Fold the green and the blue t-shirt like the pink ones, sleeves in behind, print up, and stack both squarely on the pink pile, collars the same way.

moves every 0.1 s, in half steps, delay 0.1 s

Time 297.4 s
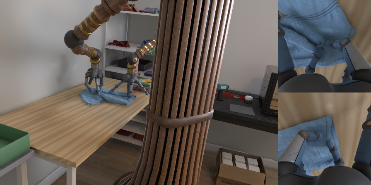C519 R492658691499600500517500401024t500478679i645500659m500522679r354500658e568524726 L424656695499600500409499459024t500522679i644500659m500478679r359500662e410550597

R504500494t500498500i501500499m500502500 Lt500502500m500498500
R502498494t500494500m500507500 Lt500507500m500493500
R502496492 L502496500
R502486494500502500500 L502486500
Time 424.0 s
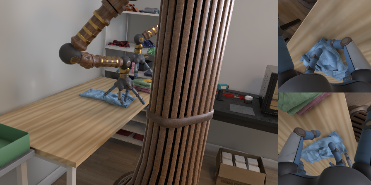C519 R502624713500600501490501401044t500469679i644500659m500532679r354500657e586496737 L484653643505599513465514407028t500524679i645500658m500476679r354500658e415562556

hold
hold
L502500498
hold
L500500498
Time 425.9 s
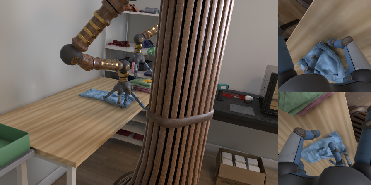C519 R502624715500600500490500400044t500469679i644500659m500532679r354500657e586496737 L484660643505599513465514407031t500526679i645500658m500475679r354500658e416563556

L500506500t500498500i501500500m500502500
Lt500498499i499500501m500505498
Lt500501501i499500500m500499500
Lt500500501i501500499m500501500
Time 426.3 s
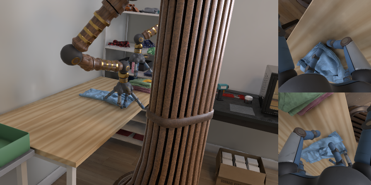C519 R502623714500600500490500400044t500469679i644500659m500532679r354500657e586496737 L484661643505599513465514407024t500522678i645500658m500478678r354500658e417564556

Lt500500501i501500499m500502499
L502502500t500495498i496500503m500510496r503500502
Lt500489494i493500506m500518490r507500506
Lt500489493i492500506m500518490r507500506
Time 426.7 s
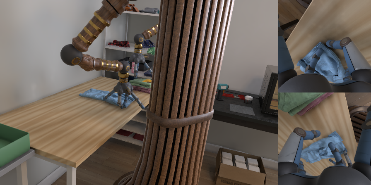C519 R502624715500600500490500400044t500469679i644500659m500532679r354500657e586496737 L484661644505599513465514407017t500520677i644500659m500483676r356500659e417564556

Lt500493496i492500506m500510494r508500506
Lt500496498i492500506m500506497r508500506
Lt500492495i492500505m500511493r508500506
L502498500t500490495i492500505m500513492r508500505
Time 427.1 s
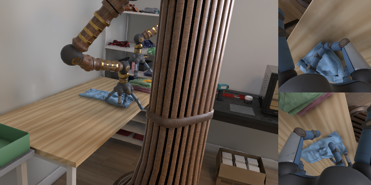C519 R502624715500600500490500400044t500469679i644500659m500532679r354500657e586496737 L484661644505599513465514407000t500512673i634500666m500495670r365500666e417564556

Lt500488493i492500505m500514490r508500505
Lt500487493i492500505m500515491r508500505
L500498500t500487492i492500504r508500505
Lt500486492i492500504m500516490r507500504
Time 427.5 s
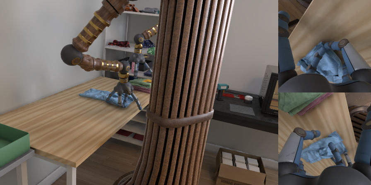C519 R502624715500600500490500400044t500469679i644500659m500532679r354500657e586496737 L484661644505599513465514407000t500512674i625500672m500496670r374500672e417564557

Lt500485491i492500504m500517489r504500502
Lm500517488r502500501
L502500500r502500501
Lt500486491m500517488
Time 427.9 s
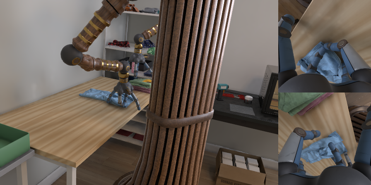C519 R502623715500600500490500400044t500469679i644500659m500532679r354500657e586496737 L484661644505599513465514407000t500510674i616500676m500498671r380500675e417564557

hold
L500498498
Lr501500500
hold
Lr501500500
Lt500485490r502500501
hold
Lr502500501
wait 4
L500498498
hold
hold
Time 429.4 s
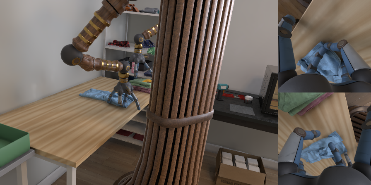C519 R502624715500600500490500400044t500469679i644500659m500532679r354500657e586496737 L484661644505599513465514407000t500511675i616500677m500498671r384500677e417564557

hold
R508496502 L502494500498500502500
R514496506 L502488502
R516494508 L502484502498500502500
R518492510 L502484500496500502500m500517487
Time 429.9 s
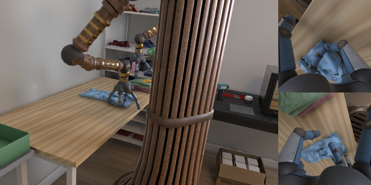C519 R503623716500600500490500400044t500469679i644500659m500532679r354500657e588496737 L484659645504599512465513407000t500511675i616500677m500498671r384500677e417564558

R520492510 L502484502
R520492510 L504484504496500500500t500502504i530500481m500492508r470500480
R520492510 L502482502494500502500
R522492512e514484502 L502482504t500501503m500494507
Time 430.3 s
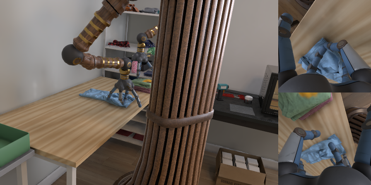C519 R507621718500600500490500400044t500469679i644500659m500532679r354500657e592494737 L484656645504600509465510407000t500512677i629500670m500495674r371500670e417564560

R522492512e514484502 L504482506496500502500t500496500m500501502
R520492512 L506482506494500502500t500495500
R514494508 L504488504t500495500
Lt500497498m500506496
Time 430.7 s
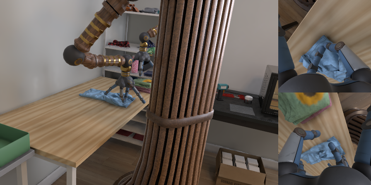C519 R512620722500600500490500400044t500469679i644500659m500532679r354500657e596491737 L485652647502600505465506406000t500509679i645500658m500492680r355500658e418565563

Lt500497498i494500505m500507497r506500505
Lt500497498i493500506
R500498498 Lt500500499i495500504m500502498r505500504
L500500498t500511500i501500499m500489500r499500499
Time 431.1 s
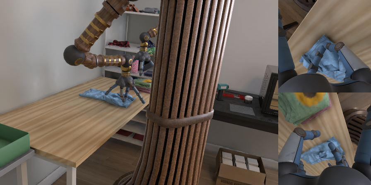C519 R512620722500600500490500400044t500469679i644500659m500532679r354500657e597491737 L485652647502600505465506406000t500509679i642500661m500493679r358500661e418566563

L500502498t500518500i506500495m500484498r495500496
L500504498t500521501m500475502r494500496
L500504498t500514500m500481501
L500502498t500507500i501500499
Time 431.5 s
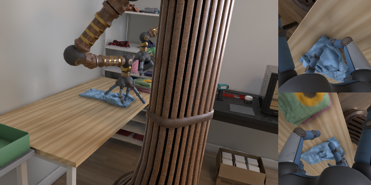C519 R512620722500600500490500400044t500469679i644500659m500532679r354500657e597491737 L485653647502600505465506406032t500528679i645500658m500476678r354500657e418566563

L500504498
L500504498
L500504498r498500498
L500504498i502500498
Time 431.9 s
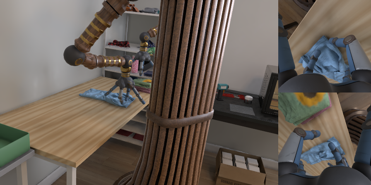C519 R512620722500600500490500400044t500469679i644500659m500532679r354500657e597491737 L485654647502600505465506406044t500532679i644500659m500468679r356500659e418566563

L500504498
hold
L500502496i503500497r497500497
L500502496
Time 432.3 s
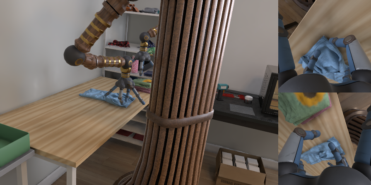C519 R512620722500600500490500400044t500469679i644500659m500532679r354500657e597491737 L485654647502600505465506406044t500532679i644500660m500468679r356500660e419566563

L500504498
L500506498
L500508498
L500510498
